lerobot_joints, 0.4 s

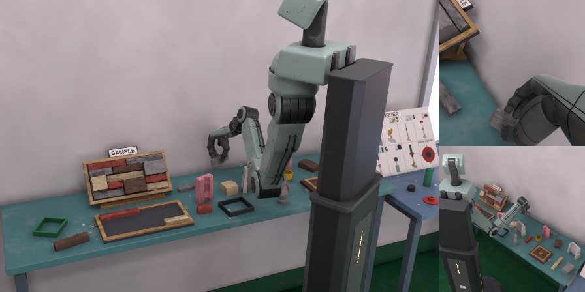R joints 43 23 99 23 -85 -33, 592 -345 901, 9 -5 -99, 99 -9 9, 22, tips 19 34 148, 31 75 150, 8 76 150, -14 50 71. Torso joints 619. Base. Camera -587 1273 1802, 54 -74 -39, -80 -59 2
{"j1.pos": 42.8, "j2.pos": 22.7, "j3.pos": 99.0, "j4.pos": 22.7, "j5.pos": -85.4, "j6.pos": -32.9, "grip.pos": 19, "thumb_x.pos": 19.3, "thumb_y.pos": 34.1, "thumb_z.pos": 148.4, "index_x.pos": 30.7, "index_y.pos": 74.8, "index_z.pos": 150.4, "middle_x.pos": 8.1, "middle_y.pos": 75.9, "middle_z.pos": 149.5, "ring_x.pos": -13.7, "ring_y.pos": 49.7, "ring_z.pos": 71.0, "t1.pos": 618.6, "forward.pos": 0.0, "left.pos": 0.0, "turn_left.pos": 0.0}

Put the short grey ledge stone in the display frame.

{"j1.pos": 35.1, "j2.pos": 14.7, "j3.pos": 116.9, "j4.pos": 17.8, "j5.pos": -82.1, "j6.pos": -21.8, "grip.pos": 6, "thumb_x.pos": 22.2, "thumb_y.pos": 57.0, "thumb_z.pos": 141.5, "index_x.pos": 29.0, "index_y.pos": 62.8, "index_z.pos": 146.9, "middle_x.pos": 7.3, "middle_y.pos": 65.3, "middle_z.pos": 145.3, "ring_x.pos": -13.7, "ring_y.pos": 50.7, "ring_z.pos": 68.0, "t1.pos": 618.6, "forward.pos": 0.0, "left.pos": 0.0, "turn_left.pos": 0.0}
